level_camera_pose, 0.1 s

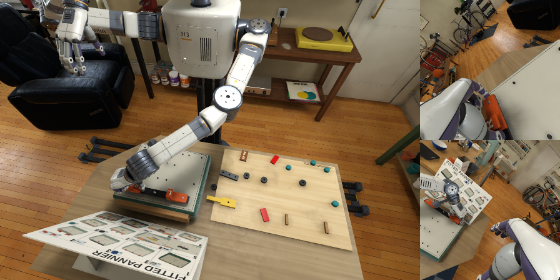R -370 321 571, 0 100 0, -21 0 -98, 96, tips 15 -12 123, 21 106 124, 4 106 125, -13 107 122, -28 104 102. L -294 672 317, -1 100 -5, 98 0 -21, 46, tips 15 -5 124, 15 -88 125, 6 -45 62, -10 -43 56, -22 -41 51. Base. Camera 772, 0 78 62, 100 1 0
R407580393500600500479500402096t500500500i500500500m500500500r500500500l500500500 L426668329499600495598500479046t500500500i500500500m500500500r500500500l500500500 B500500500

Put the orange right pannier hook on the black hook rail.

L426668330499600496598500479031t501490500i500509500l501501501
